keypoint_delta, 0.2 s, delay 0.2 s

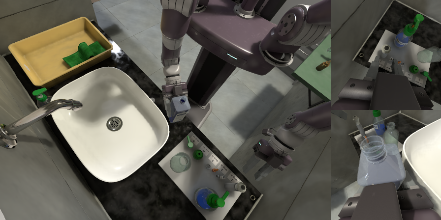R 129 610 272, 22 58 -79, -96 -3 -29, 67. L 383 562 30, -33 77 -55, -86 -1 50, 37. Base. Camera 1476, 11 90 41, 99 -13 0

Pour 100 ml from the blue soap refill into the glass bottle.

R536428446493517512519480489 L501500500 B500500500
